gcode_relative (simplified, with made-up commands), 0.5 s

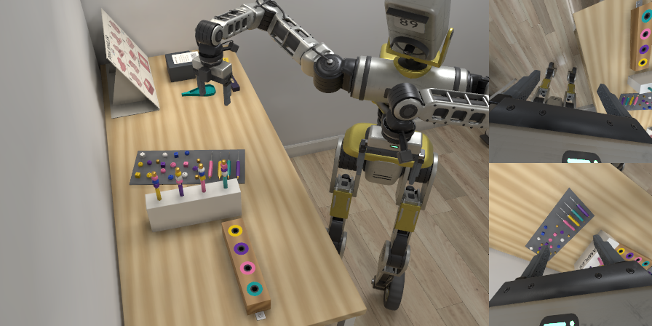R 154 -547 299, 0 1 -100, 31 95 1, 84. L 403 -33 340, 0 0 -100, 0 -100 0, 110. Base. Camera 1224 -125 1113, -69 -21 -69, -28 96 -2

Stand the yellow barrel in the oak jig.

T1 G91 G1 X-18.0 Y-5.2 Z-106.1 A0.3 B-5.9 C8.9 S15.4
